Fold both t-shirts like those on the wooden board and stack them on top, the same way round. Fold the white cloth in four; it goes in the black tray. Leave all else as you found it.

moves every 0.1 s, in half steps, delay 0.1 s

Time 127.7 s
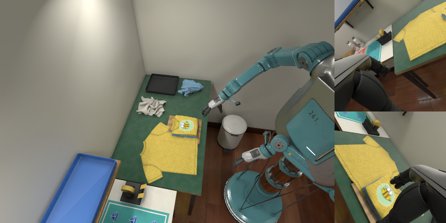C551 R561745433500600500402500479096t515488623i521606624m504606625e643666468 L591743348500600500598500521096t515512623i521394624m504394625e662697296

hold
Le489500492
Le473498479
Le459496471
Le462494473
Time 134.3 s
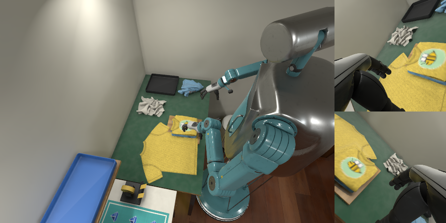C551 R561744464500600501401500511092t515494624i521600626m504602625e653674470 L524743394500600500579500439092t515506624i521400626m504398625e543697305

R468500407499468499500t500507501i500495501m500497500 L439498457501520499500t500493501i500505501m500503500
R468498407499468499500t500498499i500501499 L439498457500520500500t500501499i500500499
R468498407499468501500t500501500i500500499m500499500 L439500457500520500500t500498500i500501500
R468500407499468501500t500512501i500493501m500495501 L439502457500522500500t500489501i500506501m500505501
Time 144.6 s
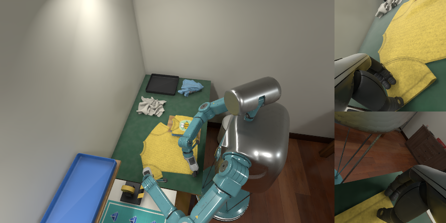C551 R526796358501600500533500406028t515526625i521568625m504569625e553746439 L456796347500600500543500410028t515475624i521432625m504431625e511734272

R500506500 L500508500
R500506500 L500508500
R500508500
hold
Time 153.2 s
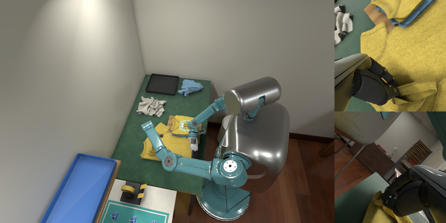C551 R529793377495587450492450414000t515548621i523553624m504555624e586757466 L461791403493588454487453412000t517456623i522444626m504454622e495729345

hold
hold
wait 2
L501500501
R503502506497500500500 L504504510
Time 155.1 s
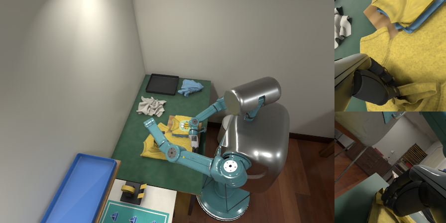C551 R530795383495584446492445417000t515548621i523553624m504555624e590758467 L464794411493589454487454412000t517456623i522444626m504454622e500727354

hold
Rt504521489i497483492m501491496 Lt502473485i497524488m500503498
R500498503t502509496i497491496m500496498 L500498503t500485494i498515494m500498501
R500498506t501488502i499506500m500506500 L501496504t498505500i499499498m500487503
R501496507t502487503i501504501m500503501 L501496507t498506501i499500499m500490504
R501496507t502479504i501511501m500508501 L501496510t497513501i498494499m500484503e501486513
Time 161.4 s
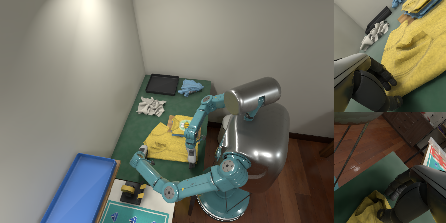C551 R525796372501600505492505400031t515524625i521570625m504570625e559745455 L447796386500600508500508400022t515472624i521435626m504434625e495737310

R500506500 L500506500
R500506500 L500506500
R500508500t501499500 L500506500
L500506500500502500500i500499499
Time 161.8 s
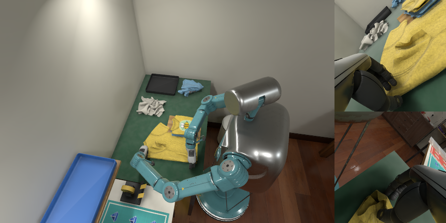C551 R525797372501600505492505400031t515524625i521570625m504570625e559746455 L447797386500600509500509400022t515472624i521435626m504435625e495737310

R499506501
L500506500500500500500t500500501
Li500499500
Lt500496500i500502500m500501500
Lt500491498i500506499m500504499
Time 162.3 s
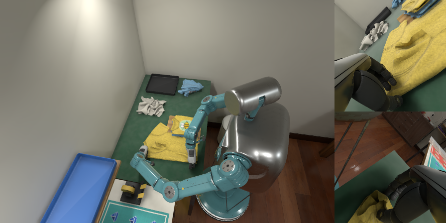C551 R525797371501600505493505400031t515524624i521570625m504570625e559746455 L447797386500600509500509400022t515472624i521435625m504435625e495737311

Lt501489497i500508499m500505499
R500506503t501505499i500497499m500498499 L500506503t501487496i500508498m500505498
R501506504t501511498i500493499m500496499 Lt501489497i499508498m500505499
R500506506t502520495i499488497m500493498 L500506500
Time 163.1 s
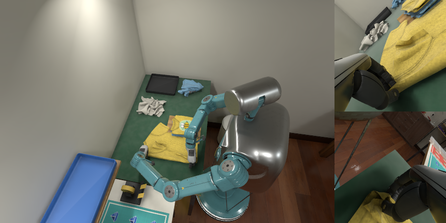C551 R525797373501600505492505400006t516540621i521558623m504563624e560746456 L447797387500600509500509400001t516459621i521443624m504442624e495738311

R500506506t503526489i499482493m501490496 L501508501t502484494i499512496m501506498
R500504506t503526488i499483493m501490496 L500508503t502483493i499513495
R501504504i499484493m500492497 Lt502480491i499515494m500507497
R500504506t503522489m500495499 L500506503t503478490i499516493m500507497
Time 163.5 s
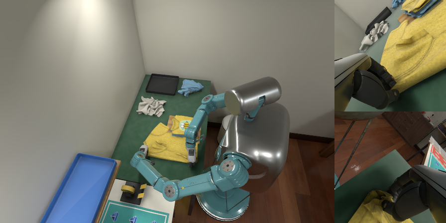C551 R525797373501600505493505400000t516543620i520556623m505557622e560746456 L447797387500600509500509400001t516460622i521444624m505444624e495738312

R500506506t504523489i501482493m500494499 Lt503475488i499518492m500508496
R499506507 L500508503t503473487i499519491m500509496
R499506507t504523488i502480492m500493498 L500506503t503472486i499520491m500510496
Rt503524488i499479491m500492497 Lt503472486
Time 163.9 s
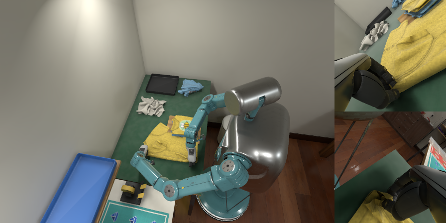C551 R525797374501600505493505400000t516544621i520557624m504556623e561746457 L447797388500600509500509400000t516459622i521444624m504445624e495737312

L500508503i500522490
Lt505471485i501522490m502510495
Rt504525487i499478490m501492497
hold
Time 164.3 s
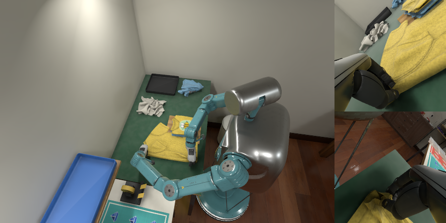C551 R525797374501600504492504400000t516544621i522556625m504554623e561746457 L447797388500600509500509400000t515459622i519444625m503446624e495737312

L501506501
Rt504526486m501492496
Ri498478489
hold
Rm500491496
hold
R500502503 L501502499
R500494500 L500494494
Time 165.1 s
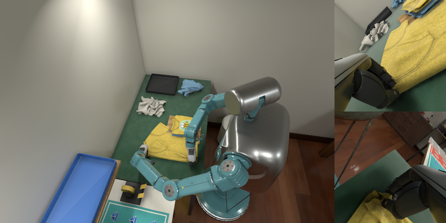C551 R525797374501600504492504400000t516544621i522556625m504554624e561746457 L447797388500600509500509400000t516459622i520444625m505446624e495737312

R499484493 L499484490i500522489
R497476486 L497476486
R497476483 L496476484494500500500
R497484483499498501500 L496482484489498500500
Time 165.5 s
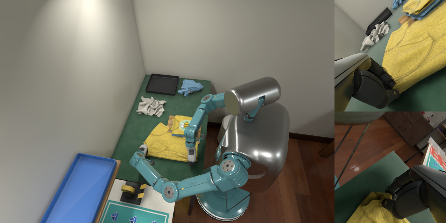C551 R525794373501600505492505400000t516544621i522556625m504553624e559745456 L447794386500600509500509400000t516459622i519444625m505446624e494737310

R498488482496498501500 L497488486486498500500
R498490482496498501500 L498490484486498500500
R500494483497498500500 L500492483486498500500t504470485
R501496484497498500500 L500494486487498501500
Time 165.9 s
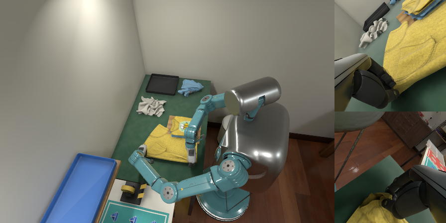C551 R524791369500600503494503400000t516544621i522556625m504553624e558745454 L447791383500600500501500400000t515459622i519444625m505446624e493734308

R501498487497498500500 L500498489489498500500i500523489
R501500490497498500500 L500500492492498500500
R501500493 L500500494m500511495
L500500497497500500500t503470484
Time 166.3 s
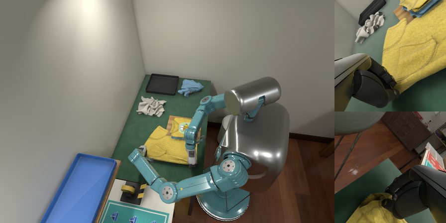C551 R524791366500600501495501400000t516544621i522556625m504553624e557745452 L446790380500600492502492400000t516459623i522444625m505446624e492732308

hold
hold
hold
hold
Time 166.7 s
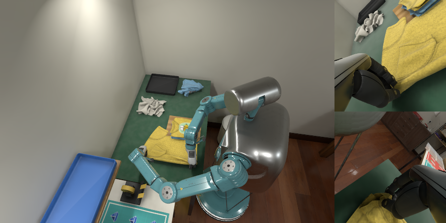C551 R524791366500600501495501400000t516544621i522556625m504553624e557745452 L446790379500600491502491400000t517459623i522444625m506446625e492732308

hold
R499500490 L500500492499500499500
R498502482 L500500483496502499500
R498502470 L497500472492502500500
R498502465 L496502467489502500500
R498500462 L496502465489502500500
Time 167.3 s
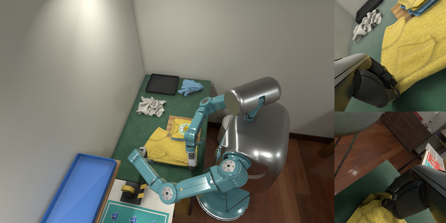C551 R524791362500600501495501400000t516544621i522556625m504553624e556745449 L446790376500599488502488401000t517459623i522444625m506446625e492731307

R497500463499498501500 L497502463489502500500
R496500465 L497500466490502499500t503469484
R498500467 L497500469492502500500
R500500475 L496500476492502500500
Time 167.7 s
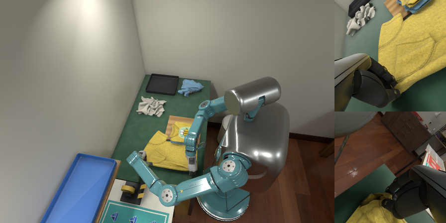C551 R524791355500600501496501400000t516544621i522556625m504553624e554745442 L446790368500598480500480402000t517459623i522444625m506446625e491730304

R498502482 L497502483494502500500i497523489
L499500493
R500500497
L501500499m499511494
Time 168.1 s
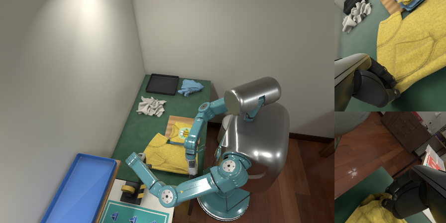C551 R523791351500600501496501400000t516544621i522556625m504553624e553746439 L445791364500597476499476403000t517460623i522444625m506446625e491729303

R500500500499500499500
hold
hold
hold
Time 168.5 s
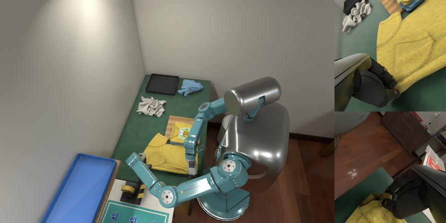C551 R523791350500600500496500400000t516544621i522556625m504553624e553746439 L445791364500597476499476403000t517460623i522444625m505447624e491729302

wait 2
R500506500 L499508499506500500500
R500514500 L499518496511500500500
R500518497500502500500 L497522494514500500500
R500516497 L499520496513500501500
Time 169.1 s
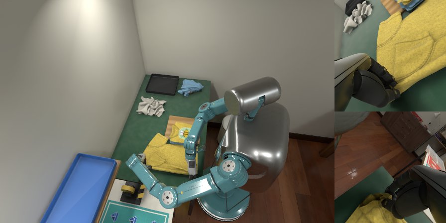C551 R523793351500600500496500400000t516544621i522556625m504553624e553746439 L445792364500598480499480402000t517460623i522444625m505447624e492730302

L500514497
L499504499503500500500
R500500500
hold
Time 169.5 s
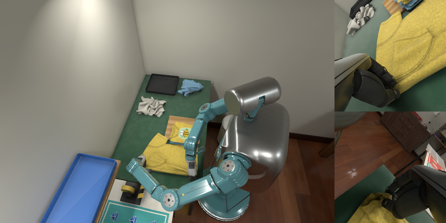C551 R523795350500600500495500400000t516544621i522556625m504553624e554747438 L445795364500599486499486401000t517460623i522444625m505447624e494732300

hold
Lt503471486i498521490m500509495
L500500497t501484494i498512495m500504498
L500500494t499504500i500497499m500493500
L499498493t499505501i501498500m500495501
L499494493t499512501i501492500m500490501
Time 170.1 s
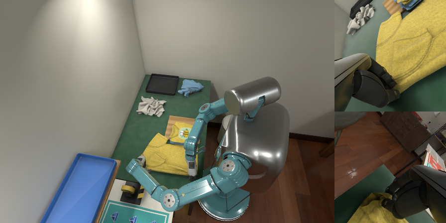C551 R523795350500600500495500400000t516544621i522556625m504553624e554747438 L445795363500599486499486401002t516461623i521443625m504443625e494732300

L499490496t499509501i501495501m500496501
L499482496t500509500i500492500m500493500
L500476497t500506500i500494500m500494500
L500482497
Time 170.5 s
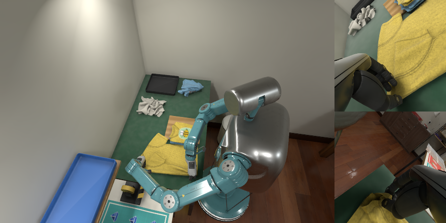C551 R523795350500600500495500400000t516544621i522556625m504553624e554747438 L445792362500599486499486401021t515472624i521435625m504436625e494731298

hold
hold
hold
hold
L503482503503498500500e497488492
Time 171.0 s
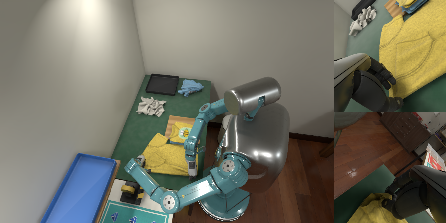C551 R523795350500600500495500400000t516544621i522556625m504553624e554747438 L445791362500599486499486401028t515475624i521432625m504431626e493730298

L507462504
L511444506506496500500
L518438510508496500500
L526436511508500500500
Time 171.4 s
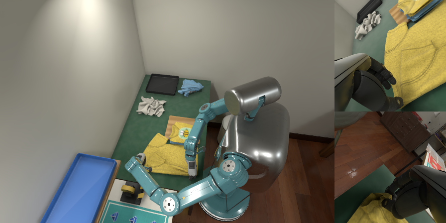C551 R523795350500600500495500400000t516544621i522556625m504553624e554747438 L446782363500599489501489401028t515475624i521432625m504431626e493727295

L534438514508504500500
L541442518510508499500
L547448518508510497500
L550454518507512499500
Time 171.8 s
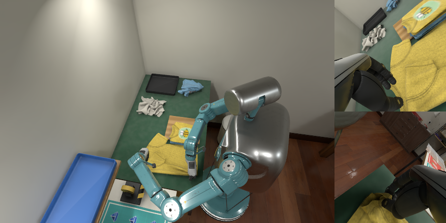C551 R523795350500600500495500400000t516544621i522556625m504553624e554747438 L454770366500600495498495400028t515475624i521432625m504431626e494724289

L548460520507510499500
L543472517504508499500
L531482511504504499500
L516490507503502500500
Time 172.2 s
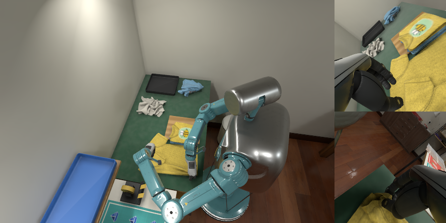C551 R523795350500600500495500400000t516544621i522556625m504553624e554747438 L463762370500600499491499400028t515475624i521432625m504431626e495723287

hold
hold
hold
L487506493m500501500
L472512486500498500500t500499500
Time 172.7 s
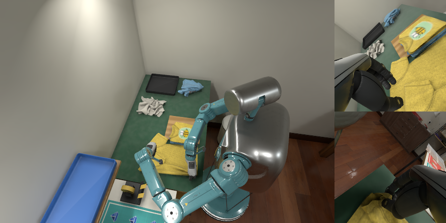C551 R523795350500600500495500400000t516544621i522556625m504553624e554747438 L465761371500600500491500400028t515475624i521432625m504431626e495723286

L457520478499496499500i500501500
L452528475499496499500m500501500
L453536476500496500500t501496499i500502499m500502499
L457540480500496500500t500499500i500501500m500501500
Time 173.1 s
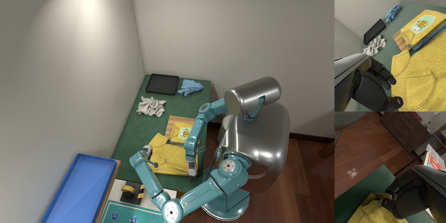C551 R523795350500600500495500400000t516544621i522556625m504553624e554747438 L457765367500600500493500400026t515474624i521432625m504432626e495723287

L463542483500496500500t500497500i500501500m500501500
L469544486500494500500t500500501m500501500e500508508
L476546490499494501500t500498500e501508507
L482546493499496501500t500501500
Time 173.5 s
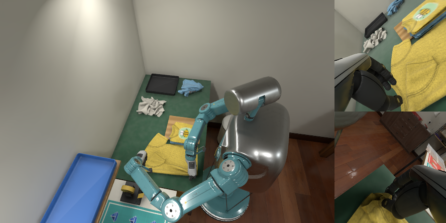C551 R523795350500600500495500400000t516544621i522556625m504553624e554747438 L449774363501600500496500400022t515471624i521434625m504434625e495726289

L487540496499496501500
L493530496t500501500
L499516499
hold
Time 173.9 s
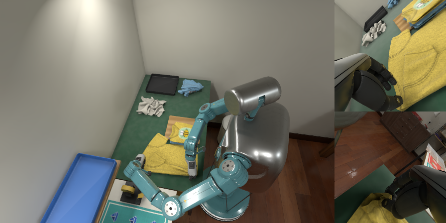C551 R523795350500600500495500400000t516544621i522556625m504553624e554747438 L446782362501600499499499400023t515472624i521434625m504434625e495728291

hold
hold
hold
L499522496508498500500
L499546490514498500500
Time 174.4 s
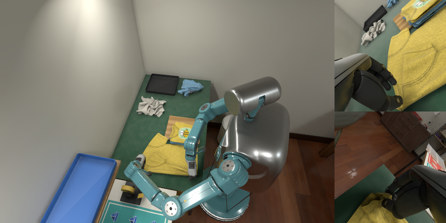C551 R523795350500600500495500400000t516544621i522556625m504553624e554747438 L446783362500600499499499400023t515472624i521434625m504434625e495729291

L500560492514500500500
L500556494510500501500
L501536499
L500512500503500500500
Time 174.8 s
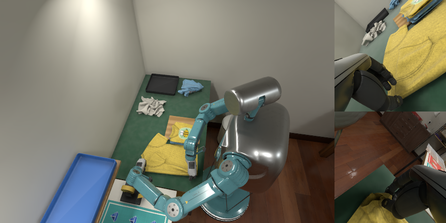C551 R523795350500600500495500400000t516544621i522556625m504553624e554747438 L446793361500600508499508400023t515472624i521434625m504434625e498734291

L500500500
hold
hold
hold
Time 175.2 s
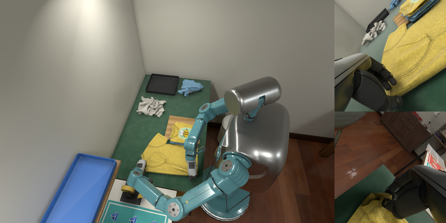C551 R523795350500600500495500400000t516544621i522556625m504553624e554747438 L446795361500600510499510400023t515472624i521434625m504434625e499735292

L500502500
L500504500
L500506500
L499508501
L499508501
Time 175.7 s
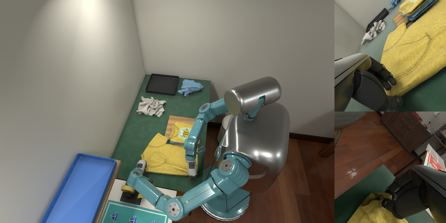C551 R523795350500600500495500400000t516544621i522556625m504553624e554747438 L446796361500600509499509400023t515472624i521434625m504434625e499735292

L500506500
L500506500
L500508500
hold
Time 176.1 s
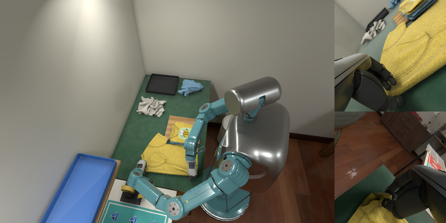C551 R523795350500600500495500400000t516544621i522556625m504553624e554747438 L446797361500600510499510400022t515472624i521434625m504434625e499736293

L501506501
Li500501500
Li500501501
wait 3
Lt500498500i500501500m500502500
Lt500495499i500505499m500501500
L501506501t501490498i499508498m500503499
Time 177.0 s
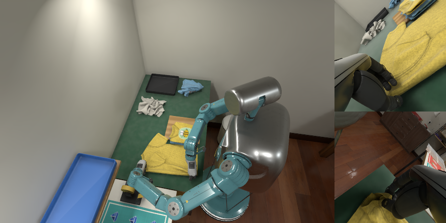C551 R523795350500600500495500400000t516544621i522556625m504553624e554747438 L446797361500600509499509400022t515472624i521436626m504435625e499736293

Lt502482495i499513496m500505498
L501506501t502479492i499516494m500507497
L500506500t502482493i499514495m500507498
L499506501t502482492i499514494m500506498
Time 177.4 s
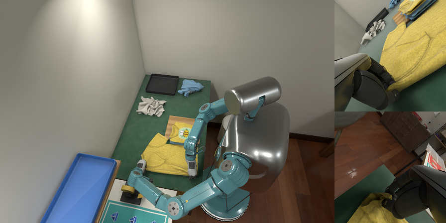C551 R523795350500600500495500400000t516544621i522556625m504553624e554747438 L446797362500600510499510400002t516460621i521444624m504441623e499736293

L500506503t502481492i499515494m500506499
Lt503478490i500517493m500506498
L500506503i500518493m500506498
Lt503475488i500519492m501507497
L501506504t503475488i500520491m501507497
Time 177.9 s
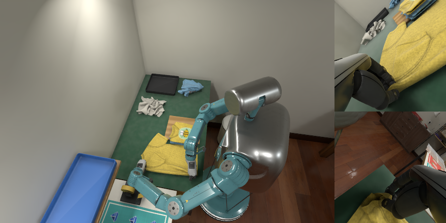C551 R523795350500600500495500400000t516544621i522556625m504553624e554747438 L446797362500600510500510400001t516460622i520444624m504443623e499736293

Lt504473487i502521491m501507497
L499506504t505472486i501521490m500508496
Li502522490m500508497
L501508504t504471486
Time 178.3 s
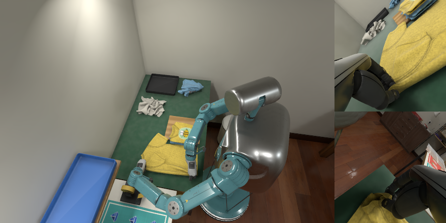C551 R523795350500600500495500400000t516544621i522556625m504553624e554747438 L446797362500600510500510400001t516460622i520445625m504445623e499736294

hold
L501506501t504470485i499522489m501508496
Li500523489
Lm500509496
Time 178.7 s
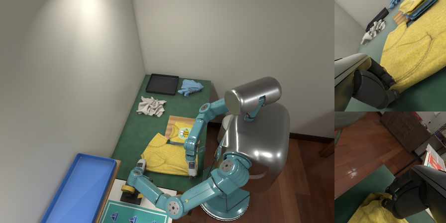C551 R523795350500600500495500400000t516544621i522556625m504553624e554747438 L446797362500600510500510400000t516460623i521445625m505445624e498736294

hold
Lt503469485
hold
Lt504469484
Lt504468484i499524488m501509495
L503508503
L503506503497500500500
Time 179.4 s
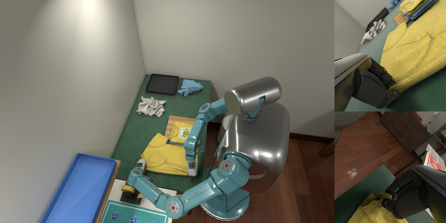C551 R523795350500600500495500400000t516544621i522556625m504553624e554747438 L446797362500600510500510400000t516460623i520445625m504446624e498736294

R499498499 L501502501492500500500
R499494496 L501496499489500500500
R499490493 L501490496486500500500i499525488
R500488489 L501484493483502500500m501510495
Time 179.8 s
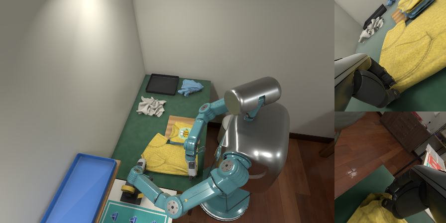C551 R523794350500600500495500400000t516544621i522556625m504553624e554747438 L446796362500600504500504400000t516460623i520444625m504446624e498735294

R498486484 L501480490480502500500
R497486483 L500480489480500500500
R497486483 L497482486480500500500
R497486477 L498482482480500500500t503467483
